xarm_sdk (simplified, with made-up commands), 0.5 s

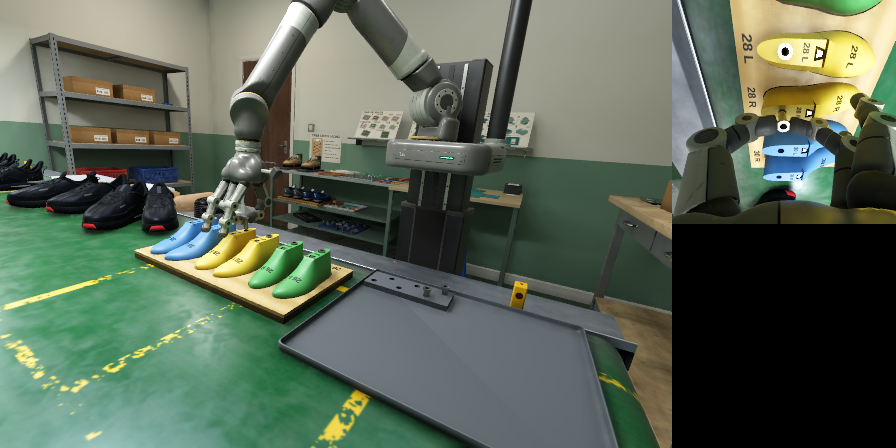R 509 -290 99, 5 0 -100, 99 9 5, 12, tips 0 -20 158, 30 95 176, 0 16 160, -30 94 176. Base. Camera 1006 359 317, -78 -57 -26, -60 80 7
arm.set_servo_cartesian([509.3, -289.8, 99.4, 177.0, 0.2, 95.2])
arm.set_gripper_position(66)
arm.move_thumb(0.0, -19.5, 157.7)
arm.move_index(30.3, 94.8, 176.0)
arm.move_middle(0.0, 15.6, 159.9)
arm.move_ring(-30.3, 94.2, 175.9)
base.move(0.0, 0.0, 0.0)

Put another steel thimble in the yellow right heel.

arm.set_servo_cartesian([509.7, -290.0, 90.9, 177.0, 0.2, 95.2])
arm.set_gripper_position(0)
arm.move_thumb(0.0, -15.4, 155.7)
arm.move_index(30.3, 94.4, 176.2)
arm.move_middle(0.0, 7.7, 155.9)
arm.move_ring(-30.3, 94.3, 175.8)
